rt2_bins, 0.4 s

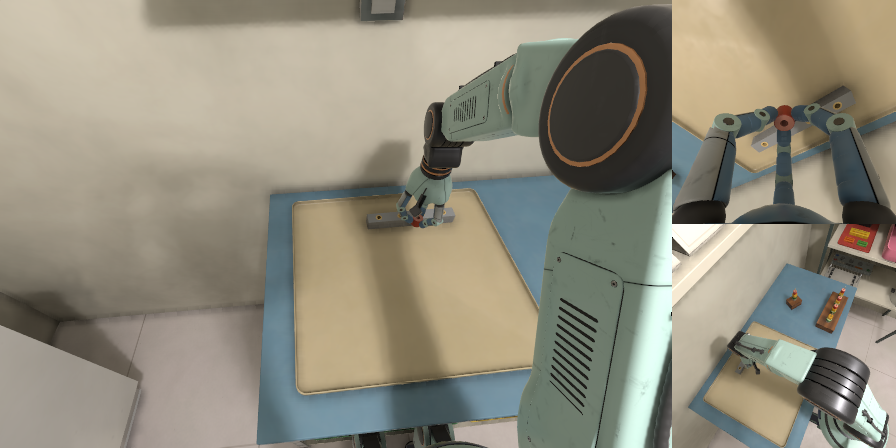R 477 -43 917, 1 0 -100, 91 41 1, 19, tips 0 -17 146, 16 9 146, -15 9 147. Base. Camera 50 202 1469, 61 -7 -79, -11 -99 0

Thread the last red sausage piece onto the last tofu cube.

0 89 67 143 129 129 148 247 128 128 128 129 128 128 128 128 128 128 128 128
